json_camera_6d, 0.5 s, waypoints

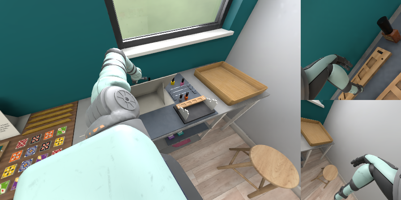R 511 65 50, 6 64 77, 86 -42 28, 81, tips 13 -10 103, 18 89 104, 3 90 105. L -142 -143 926, -10 68 72, 34 71 -62, 56, tips 13 -5 105, 18 -73 105, 3 -73 106. Base. Head 60 48. Camera 668, -6 -64 -76
{"right": {"position": [0.511, 0.065, 0.050], "rotation": [-0.502, -0.643, 0.579, 0.863, -0.419, 0.282], "gripper": 0.081, "thumb": [0.013, -0.010, 0.103], "index": [0.018, 0.089, 0.104], "middle": [0.003, 0.090, 0.105]}, "left": {"position": [-0.142, -0.143, 0.926], "rotation": [0.935, -0.186, 0.303, 0.341, 0.706, -0.621], "gripper": 0.056, "thumb": [0.013, -0.005, 0.105], "index": [0.018, -0.073, 0.105], "middle": [0.003, -0.073, 0.106]}, "base": [0.000, 0.000, 0.000], "head": [1.045, 0.837]}

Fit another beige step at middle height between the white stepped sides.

{"right": {"position": [0.512, 0.065, 0.051], "rotation": [-0.501, -0.643, 0.579, 0.863, -0.419, 0.283], "gripper": 0.081, "thumb": [0.013, -0.010, 0.103], "index": [0.018, 0.089, 0.104], "middle": [0.003, 0.090, 0.105]}, "left": {"position": [-0.151, -0.138, 0.932], "rotation": [0.934, -0.184, 0.306, 0.342, 0.708, -0.618], "gripper": 0.056, "thumb": [0.013, -0.005, 0.105], "index": [0.018, -0.074, 0.105], "middle": [0.003, -0.073, 0.106]}, "base": [0.000, 0.000, 0.000], "head": [1.043, 0.836]}
